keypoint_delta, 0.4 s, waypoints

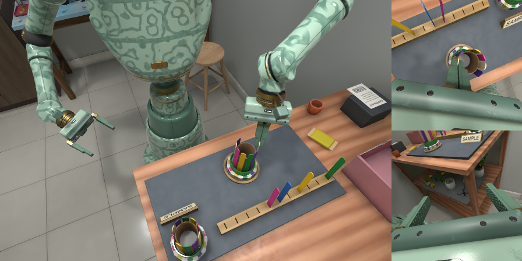R -365 648 439, 85 33 -41, -45 6 -89, 110. L 160 525 339, -8 92 -38, -98 1 22, 0. Base. Camera 1495, -3 81 59, 100 4 0

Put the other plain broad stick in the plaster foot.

R500500500 L500510500
